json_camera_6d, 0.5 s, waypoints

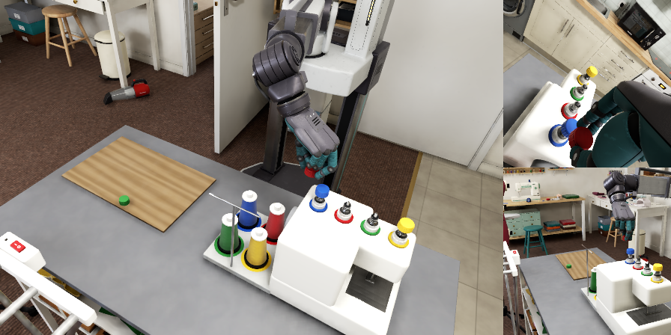R 130 1 745, -7 76 64, 81 42 -40, 22, tips 15 27 122, 24 64 123, 6 65 123, -8 29 64, -17 31 56. Base. Camera 798, 6 -76 -65
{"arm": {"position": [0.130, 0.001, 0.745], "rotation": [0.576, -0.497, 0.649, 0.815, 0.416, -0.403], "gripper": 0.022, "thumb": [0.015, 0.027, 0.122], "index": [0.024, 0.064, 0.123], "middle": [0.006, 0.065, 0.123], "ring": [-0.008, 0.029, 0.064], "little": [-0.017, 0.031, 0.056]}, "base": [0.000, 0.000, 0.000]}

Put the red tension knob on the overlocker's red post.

{"arm": {"position": [0.209, 0.050, 0.732], "rotation": [0.376, -0.581, 0.722, 0.925, 0.285, -0.252], "gripper": 0.007, "thumb": [0.016, 0.040, 0.119], "index": [0.023, 0.058, 0.122], "middle": [0.006, 0.059, 0.120], "ring": [-0.008, 0.029, 0.063], "little": [-0.017, 0.031, 0.057]}, "base": [0.000, 0.000, 0.000]}
